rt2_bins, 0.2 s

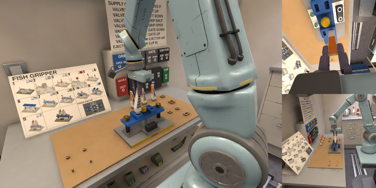R 437 -54 203, 0 -1 -100, -100 0 0, 17. Base. Camera -29 252 410, 76 -53 -37, -59 -80 -6

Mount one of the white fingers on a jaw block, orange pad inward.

0 128 128 124 128 128 128 230 128 128 128
